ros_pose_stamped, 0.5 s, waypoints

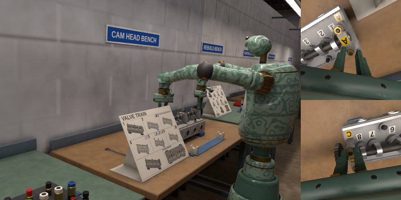R 428 -117 195, 0 0 -100, 26 97 0, 15. L 585 255 195, 1 0 -100, 82 58 1, 22. Base. Camera 119 1770 534, 33 -93 -16, -94 -35 6
right_pose: {position: {x: 0.4279, y: -0.1165, z: 0.1955}, orientation: {x: 0.132, y: 0.991, z: 0.001, w: 0.001}}
right_gripper: {position: 0.0150}
left_pose: {position: {x: 0.5852, y: 0.2547, z: 0.1952}, orientation: {x: 0.459, y: 0.888, z: 0.003, w: 0.003}}
left_gripper: {position: 0.0223}
base: {forward: 0.0000, left: 0.0000, turn_left: 0.000}

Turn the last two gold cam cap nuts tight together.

right_pose: {position: {x: 0.4274, y: -0.1172, z: 0.1956}, orientation: {x: 0.237, y: 0.972, z: 0.000, w: 0.000}}
right_gripper: {position: 0.0003}
left_pose: {position: {x: 0.5848, y: 0.2542, z: 0.1961}, orientation: {x: 0.551, y: 0.835, z: 0.001, w: -0.001}}
left_gripper: {position: 0.0003}
base: {forward: 0.0001, left: -0.0003, turn_left: 0.001}
